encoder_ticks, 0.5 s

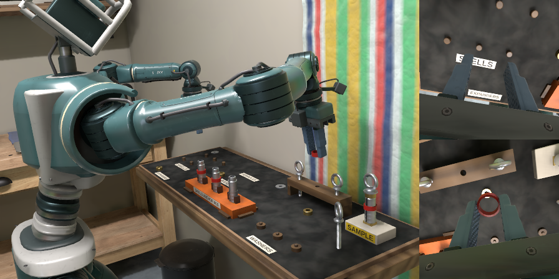R joints 108 52 -101 94 -86 85 -138, 521 -278 179, 18 -1 -98, -1 -100 1, 26. L joints 103 55 -100 97 -83 90 -139, 478 287 144, 1 0 -100, -1 -100 0, 40. Torso joints 383. Base. Camera -151 -1025 484, 44 86 -25, 88 -48 -8
3274,2639,901,3122,1069,3018,481,26,3221,2674,913,3156,1107,3069,471,40,383,0,0,2048

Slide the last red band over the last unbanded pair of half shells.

3312,2611,916,3360,1091,3026,745,24,3221,2674,913,3157,1106,3068,471,40,383,0,0,2048
